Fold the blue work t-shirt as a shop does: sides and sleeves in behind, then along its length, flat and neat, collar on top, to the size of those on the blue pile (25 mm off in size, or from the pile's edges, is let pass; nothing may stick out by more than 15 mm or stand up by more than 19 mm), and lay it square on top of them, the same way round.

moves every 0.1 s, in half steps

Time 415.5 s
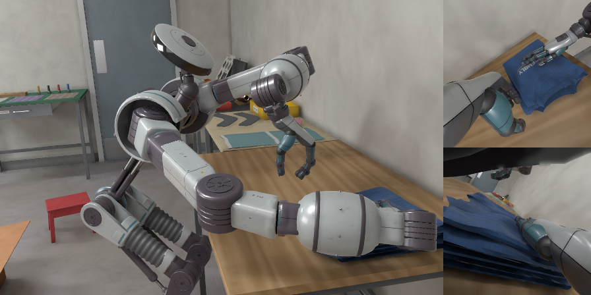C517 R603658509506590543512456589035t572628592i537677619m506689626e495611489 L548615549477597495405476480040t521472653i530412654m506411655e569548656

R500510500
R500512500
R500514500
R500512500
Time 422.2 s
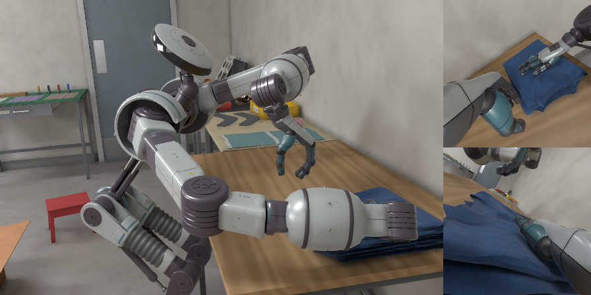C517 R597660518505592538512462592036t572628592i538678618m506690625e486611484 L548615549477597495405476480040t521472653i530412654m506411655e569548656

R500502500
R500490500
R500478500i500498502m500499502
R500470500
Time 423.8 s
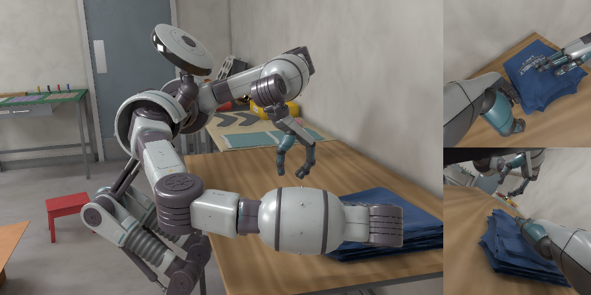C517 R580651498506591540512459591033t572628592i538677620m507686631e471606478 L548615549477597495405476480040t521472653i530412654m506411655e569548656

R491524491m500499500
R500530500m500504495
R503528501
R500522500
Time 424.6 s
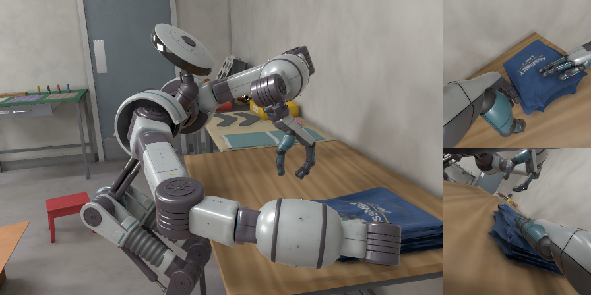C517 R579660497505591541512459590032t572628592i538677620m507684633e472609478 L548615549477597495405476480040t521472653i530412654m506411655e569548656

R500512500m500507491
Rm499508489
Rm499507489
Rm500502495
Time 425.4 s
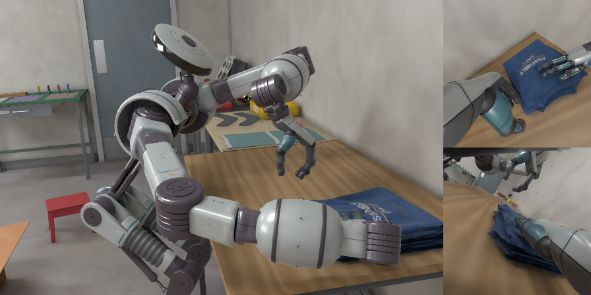C517 R579658497505591541512459590036t572628592i538677620m506690623e471608478 L548615549477597495405476480040t521472653i530412654m506411655e569548656

R500464500m500498504e494480496
R500464500m500500501
R500466500m500501500
R500480500
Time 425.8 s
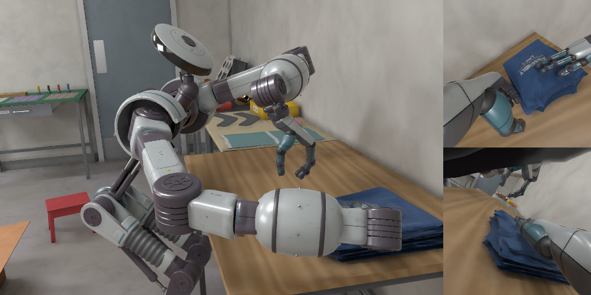C517 R579651497505591540513459591035t572628592i538677620m506689626e471605477 L548615549477597495405476480040t521472653i530412654m506411655e569548656

hold
R500500500
hold
R500500504
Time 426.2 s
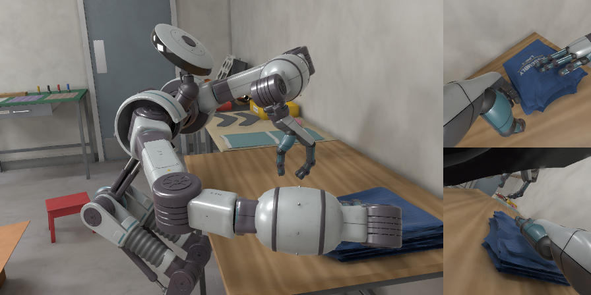C517 R579650497505591540513459590035t572628592i538677620m506689626e471605477 L548615549477597495405476480040t521472653i530412654m506411655e569548656

R502500523
R505502546497500499500
R507504556
R506504558498500501500
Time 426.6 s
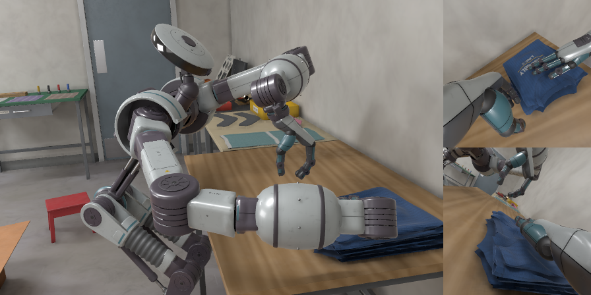C517 R580650506506592539512461591035t572628592i538677620m506689626e469606477 L548615549477597495405476480040t521472653i530412654m506411655e569548656

R505506557498500501500e497496499
R507504556498500501500
R507502556498500501500
R505504557497500499500
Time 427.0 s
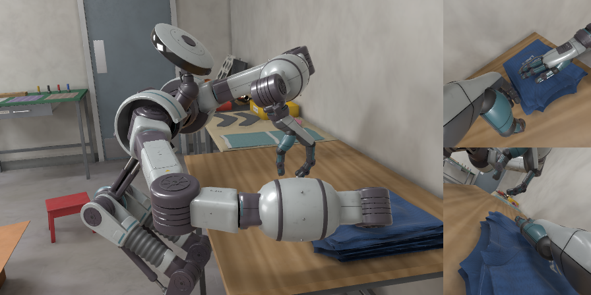C517 R581651519505593537513463592035t572628592i538677620m506689626e470605477 L548615549477597495405476480040t521472653i530412654m506411655e569548656

R505504557
R506506552498500501500
R506514532e505500502
R503524512 L500500500
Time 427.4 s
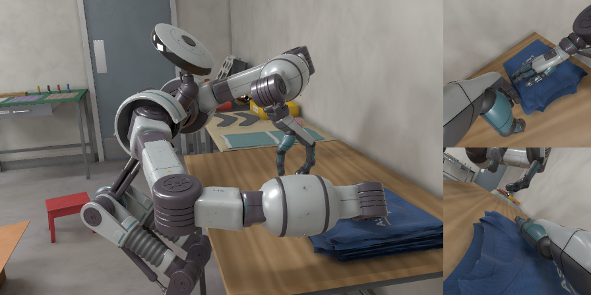C517 R582654528504594535513465593035t572628592i538677620m506689626e471606478 L548615549477597495405476480040t521472653i530412654m506411655e569548656

R501524502
R497518503
R497512503
R499512503
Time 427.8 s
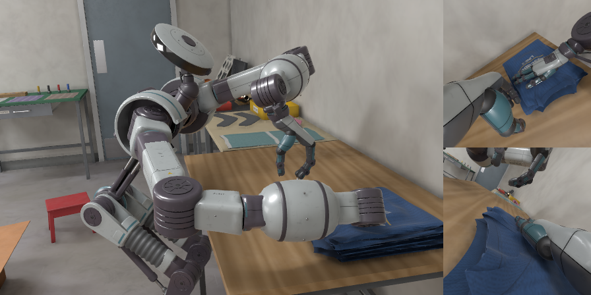C517 R582657528504593535513464592035t572628592i538677620m506689626e470608478 L548615549477597495405476480040t521472653i530412654m506411655e569548656

R501516502
R500518500
R500512500
hold
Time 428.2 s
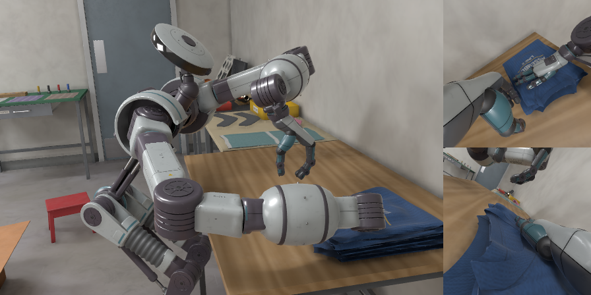C517 R582660528505593536513464592036t572628592i538678619m506690625e471609478 L548615549477597495405476480040t521472653i530412654m506411655e569548656

Rm500499501
R500498500
R500486500
R500470500m500499501
R500462500
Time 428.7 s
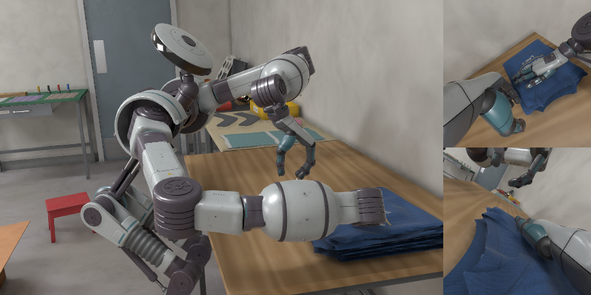C517 R582656528505593536513464592035t572628592i538677620m506689626e470608478 L548615549477597495405476480040t521472653i530412654m506411655e569548656

R497464499e496482495
R482478495e483484492
R469492490e465488489
R461500487
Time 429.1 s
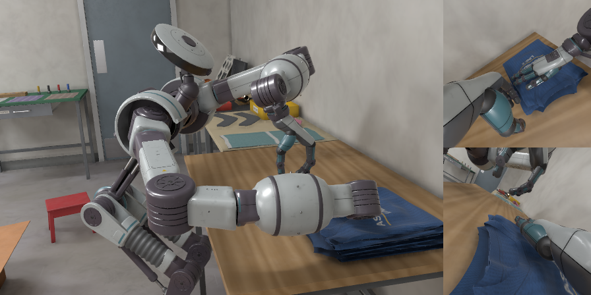C517 R578652527505593535513464593035t572628592i538677620m506689626e467605476 L548615549477597495405476480040t521472653i530412654m506411655e569548656

R459500486
R459500487
R464502488
R476514491
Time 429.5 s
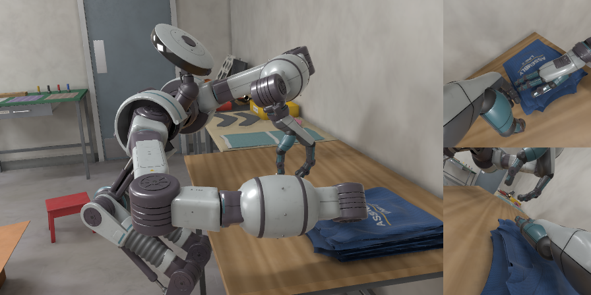C517 R569652524505593535513464593035t572628592i538677620m506689626e458604474 L548615549477597495405476480040t521472653i530412654m506411655e569548656

R492526497
R499526503
R500518504500500500500
R498512505
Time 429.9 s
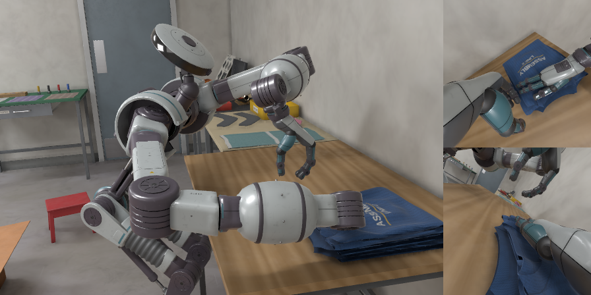C517 R569657524505593536513464592035t572628592i538677620m506689626e457605474 L548615549477597495405476480040t521472653i530412654m506411655e569548656

R495512504
R497514503
R500514500
R500510500
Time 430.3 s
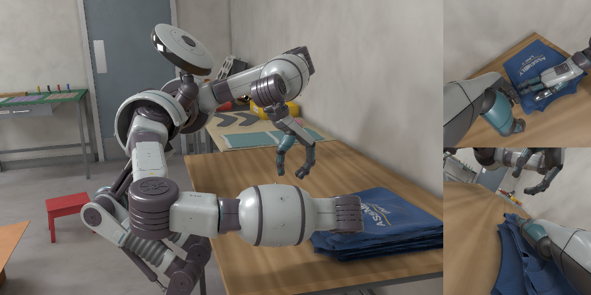C517 R568659525505593536513464592036t572628592i538677619m506690626e457606474 L548615549477597495405476480040t521472653i530412654m506411655e569548656

hold
hold
R500498500
R500486500
R500472500e501484497
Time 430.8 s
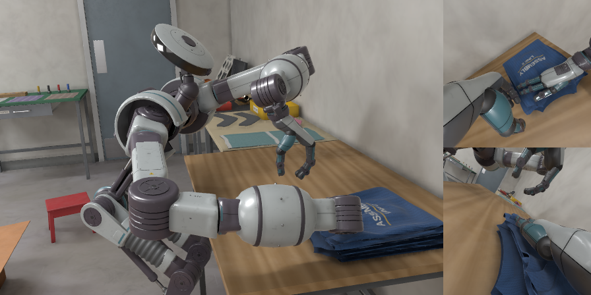C517 R568659525505593536513464592036t572628592i538678619m506690625e457606474 L548615549477597495405476480040t521472653i530412654m506411655e569548656

R500464500
R500464500
R500478500
R500492500
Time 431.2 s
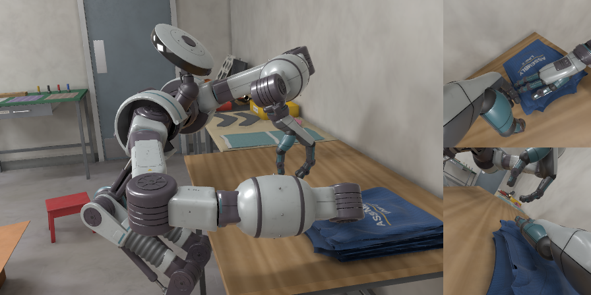C517 R568652525505593535513464593035t572628592i538677620m506689626e457603474 L548615549477597495405476480040t521472653i530412654m506411655e569548656

hold
hold
R486500493
R469498490
R461496487
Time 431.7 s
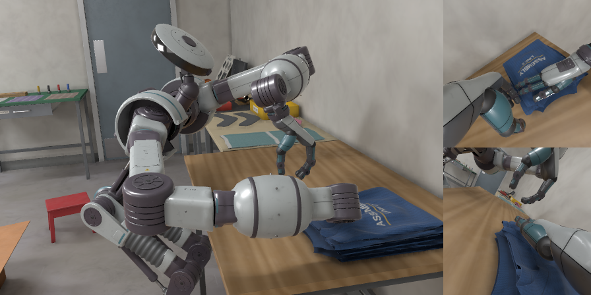C517 R565652524505593535513464593035t572628592i538677620m506689626e453603473 L548615549477597495405476480040t521472653i530412654m506411655e569548656

R462496488
R464496488
R467500489
R479516492
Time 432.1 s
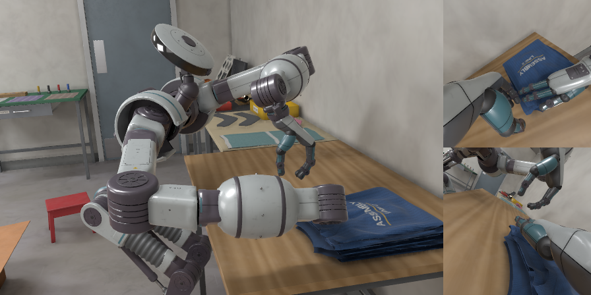C517 R557651521505593535513464593035t572628592i538677620m506689626e446601472 L548615549477597495405476480040t521472653i530412654m506411655e569548656

R494532496
R498528501
R497516503
R495508504
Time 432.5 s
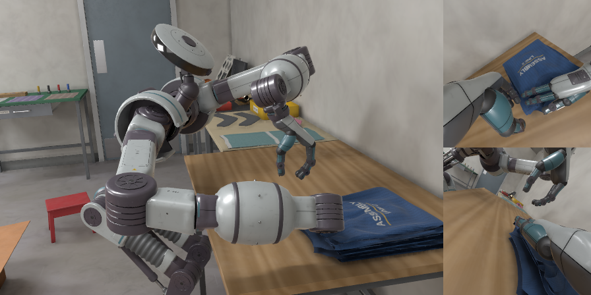C517 R556656521505593536513464592035t572628592i538677620m506689626e445602472 L548615549477597495405476480040t521472653i530412654m506411655e569548656

R493508505
R495508504
R495510504
R497512503e502494499
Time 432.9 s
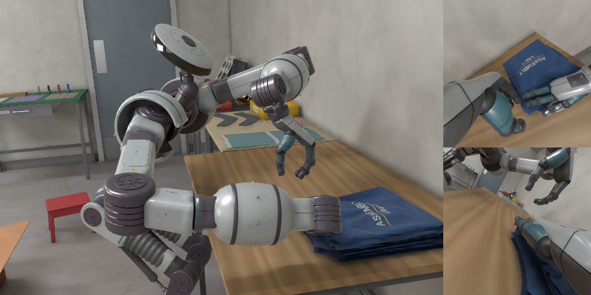C517 R555658522505593536513464592035t572628592i538677620m506689626e444602472 L548615549477597495405476480040t521472653i530412654m506411655e569548656

R498512501
R500506500
R500504500
hold
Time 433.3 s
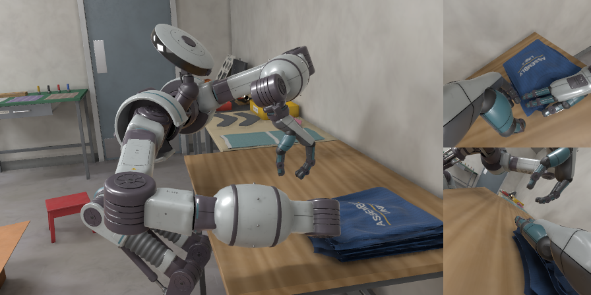C517 R555659522505593536513464592036t572628592i538677619m506690625e444601472 L548615549477597495405476480040t521472653i530412654m506411655e569548656

R500500500
R500490500
R500480500
R500474500
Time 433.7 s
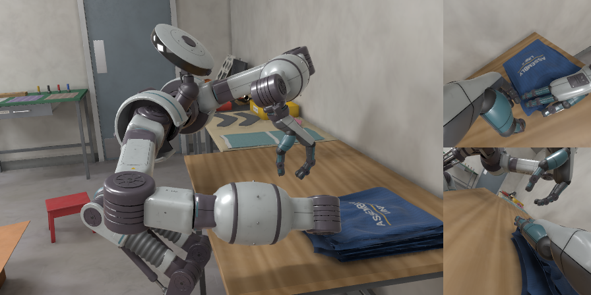C517 R555657522505593536513464592035t572628592i538677620m506689626e444601472 L548615549477597495405476480040t521472653i530412654m506411655e569548656

R500472500
R500472500
R500474500
R500484500
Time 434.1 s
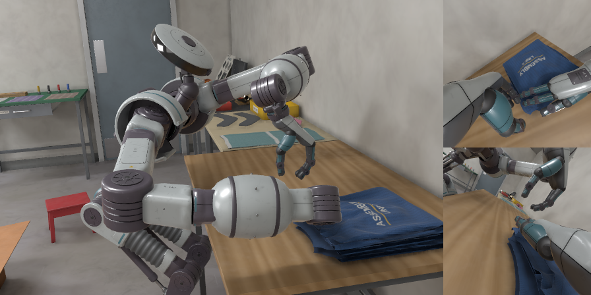C517 R555651522505593535513464593035t572628592i538677620m506689626e443600472 L548615549477597495405476480040t521472653i530412654m506411655e569548656

hold
R500500500
hold
R502500499
R512498497
R525498493502500499500
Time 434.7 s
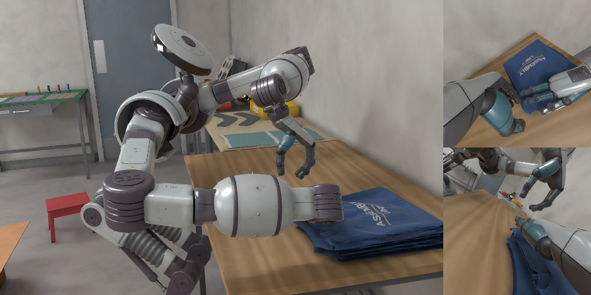C517 R556650522505593536513464592035t572628592i538677620m506689626e444600472 L548615549477597495405476480040t521472653i530412654m506411655e569548656

R542496490
R554496489
R564496487502500499500e563510509
R570496484
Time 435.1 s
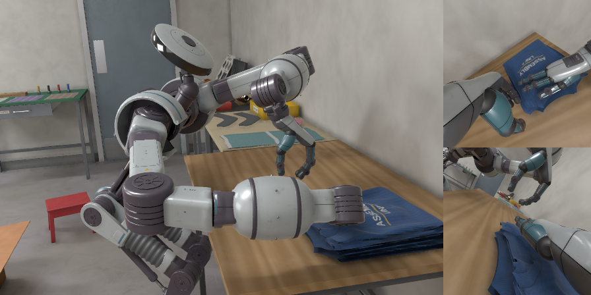C517 R569650519505593538513462592035t572628592i538677620m506689626e455603473 L548615549477597495405476480040t521472653i530412654m506411655e569548656

R572496485502500499500
R573500487
R573500487502500499500e577510521
R574500489e571504523
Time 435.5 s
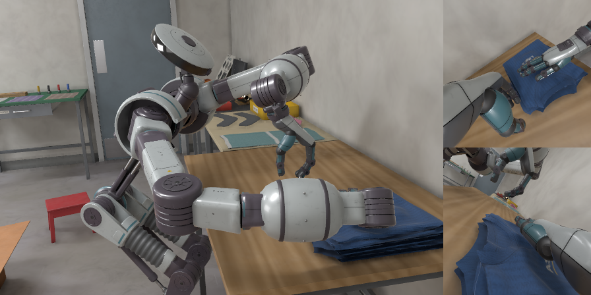C517 R584649516505592540512460591035t572628592i538677620m506689626e471606478 L548615549477597495405476480040t521472653i530412654m506411655e569548656

R575502491e573504527
R573506492500502500500
R573508492502502499500
R573510492
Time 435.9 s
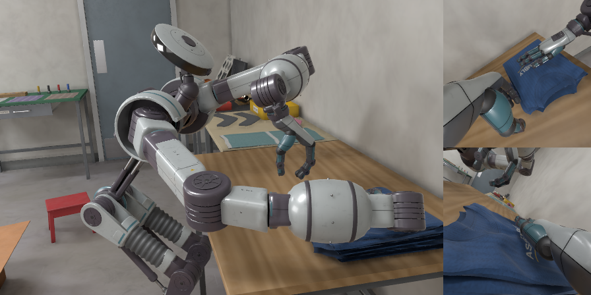C517 R600651515505591542513458590035t572628592i538677620m506689626e488608484 L548615549477597495405476480040t521472653i530412654m506411655e569548656

R569510493499500498500
R562510497499500498500e572496540
R548508499
R534508498
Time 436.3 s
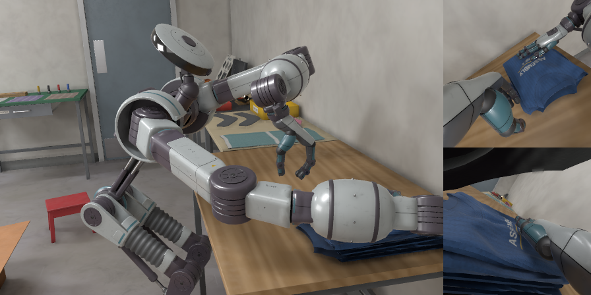C517 R612652514505591542512457590035t572628592i538677620m506689626e503608493 L548615549477597495405476480040t521472653i530412654m506411655e569548656

R516520497
R505534498
R499532498
R500518500
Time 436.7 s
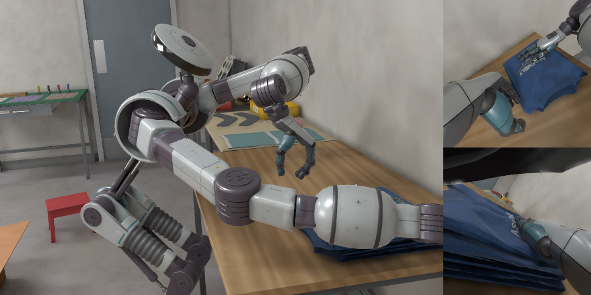C517 R613658514506591542512458590035t572628592i538677620m506689626e506610496 L548615549477597495405476480040t521472653i530412654m506411655e569548656

R501512502
R501512502
R500514500
R500514500
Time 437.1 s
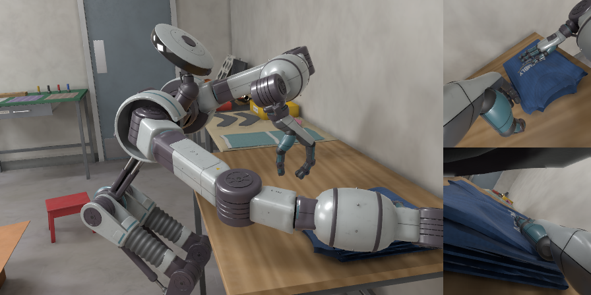C517 R613661514506591542512458590035t572628592i538677620m506689626e506612496 L548615549477597495405476480040t521472653i530412654m506411655e569548656

R500512500
R500512500
R500508500500500500500
R500506500
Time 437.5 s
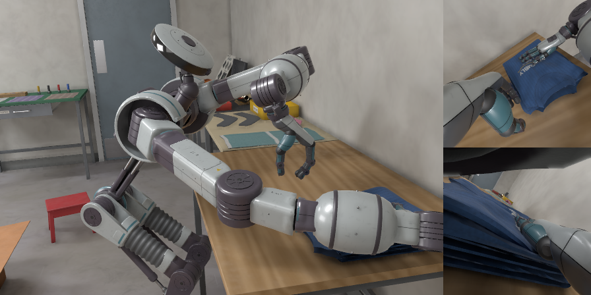C517 R613662514506590542512457590036t572628591i538678619m506690626e507613497 L548615549477597495405476480040t521472653i530412654m506411655e569548656

hold
R500502500
R500490500i500499501
R499478498e494484492
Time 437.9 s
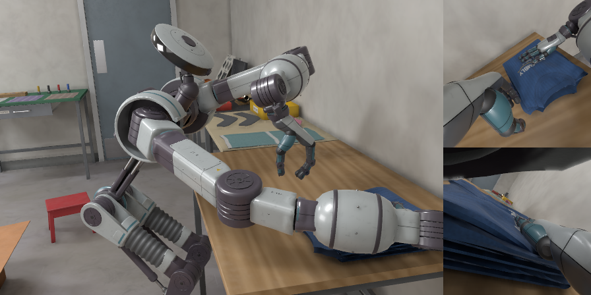C517 R613661514505591542513457590035t572628592i538677619m506689626e507612497 L548615549477597495405476480040t521472653i530412654m506411655e569548656

R499470498e494480492
R500466500e497482493
R501468502
R500470500
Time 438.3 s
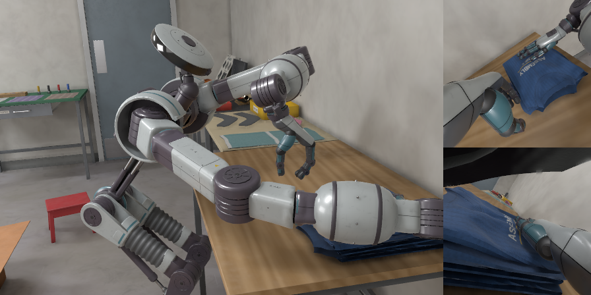C517 R613654514506591542512458590035t572628592i538677620m506689626e506609495 L548615549477597495405476480040t521472653i530412654m506411655e569548656

R500468500
R500470500
R500482500
R499494498
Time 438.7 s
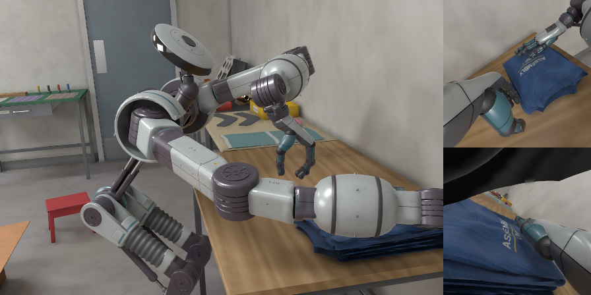C517 R613649514506591541512458590035t572628592i538677620m506689626e505607495 L548615549477597495405476480040t521472653i530412654m506411655e569548656

hold
hold
R494502520
R488504542498500501500
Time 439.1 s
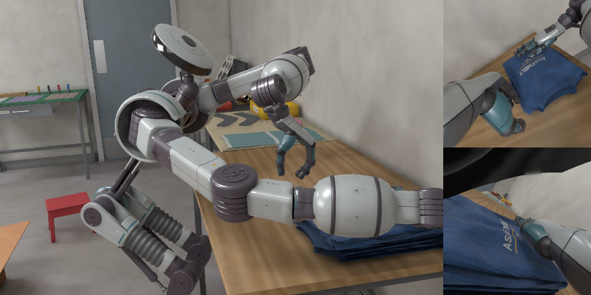C517 R612649517505591541513458590035t572628592i538677620m506689626e504607494 L548615549477597495405476480040t521472653i530412654m506411655e569548656

R485506550496500500500e469498479
R486506548496500500500
R485506546496500500500
R486508548496500502500
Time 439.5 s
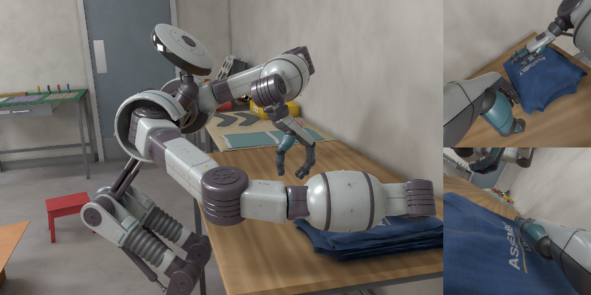C517 R609651527505593537513462592035t572628592i538677620m506689626e498607490 L548615549477597495405476480040t521472653i530412654m506411655e569548656

R488506547496500502500
R487508545
R491516528
R497526508500500500500
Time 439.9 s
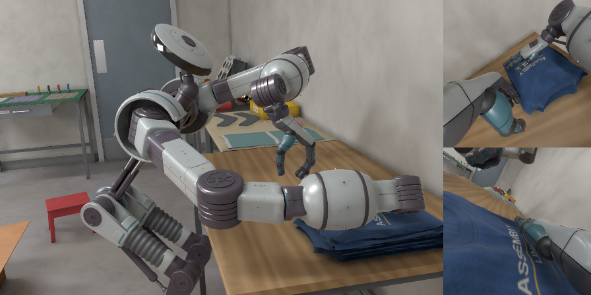C517 R607654534505593536513464592035t572628592i538677620m506689626e495609488 L548615549477597495405476480040t521472653i530412654m506411655e569548656

R501526502
R501518502e500500500
R499512503
R499510503
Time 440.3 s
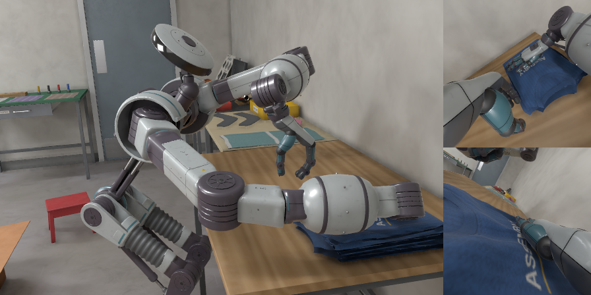C517 R607657535505593536513464592035t572628592i538677620m506689626e495610489 L548615549477597495405476480040t521472653i530412654m506411655e569548656

R499516503
R500518500
R500514500
hold
